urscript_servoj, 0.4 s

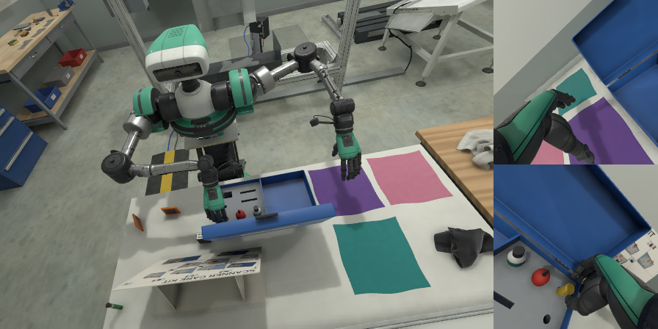R joints 90 22 -91 109 -132 87 -94, 463 38 967, -1 -3 -100, 100 4 -1, 33, tips 15 22 125, 21 70 125, 4 71 126, -12 72 121, -27 74 110. L joints 62 113 -60 109 101 -48 -1, 401 518 1047, 0 0 -100, -100 0 0, 96, tips 15 12 123, 21 -106 124, 4 -106 125, -13 -107 122, -28 -104 102. Torso joints 281. Base. Camera 894 201 1781, -62 -4 -78, 12 98 -14
servoj([1.5687, 0.3766, -1.5957, 1.9018, -2.3070, 1.5236, -1.6437]) # right
rq_move(167) # right
set_thumb([0.015, 0.022, 0.125]) # right
set_index([0.021, 0.070, 0.125]) # right
set_middle([0.004, 0.071, 0.126]) # right
set_ring([-0.012, 0.072, 0.121]) # right
set_little([-0.027, 0.074, 0.110]) # right
servoj([1.0871, 1.9669, -1.0462, 1.9079, 1.7707, -0.8421, -0.0111]) # left
rq_move(0) # left
set_thumb([0.015, 0.012, 0.123]) # left
set_index([0.021, -0.106, 0.124]) # left
set_middle([0.004, -0.106, 0.125]) # left
set_ring([-0.013, -0.107, 0.122]) # left
set_little([-0.028, -0.104, 0.102]) # left
set_torso([0.281])
set_base([0.000, 0.000, 0.0000])

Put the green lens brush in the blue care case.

servoj([1.6182, 0.5449, -1.5375, 2.0155, -2.2346, 1.5404, -1.6895]) # right
rq_move(168) # right
set_middle([0.004, 0.071, 0.125]) # right
set_ring([-0.012, 0.071, 0.122]) # right
set_little([-0.028, 0.073, 0.110]) # right
servoj([1.0869, 1.9675, -1.0445, 1.9107, 1.7684, -0.8428, -0.0076]) # left
set_base([0.000, 0.000, -0.0001])
